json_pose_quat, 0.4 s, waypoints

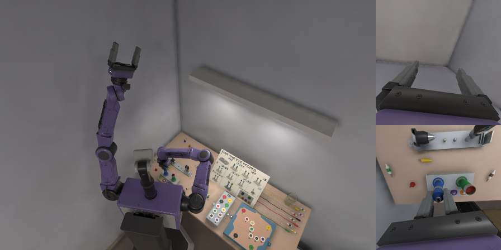R 423 42 122, 0 0 -100, -36 -93 0, 26. L 338 88 1161, 36 -32 88, 69 -54 -48, 94. Base. Camera -432 -293 1577, 67 12 -73, 16 -99 -1
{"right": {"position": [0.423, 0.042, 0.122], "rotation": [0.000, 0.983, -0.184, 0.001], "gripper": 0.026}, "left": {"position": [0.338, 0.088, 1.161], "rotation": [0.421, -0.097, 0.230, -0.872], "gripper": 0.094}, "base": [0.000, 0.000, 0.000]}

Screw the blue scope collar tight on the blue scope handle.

{"right": {"position": [0.424, 0.042, 0.115], "rotation": [0.000, 0.770, -0.638, 0.001], "gripper": 0.000}, "left": {"position": [0.340, 0.089, 1.160], "rotation": [0.420, -0.098, 0.231, -0.872]}, "base": [0.000, 0.000, 0.001]}
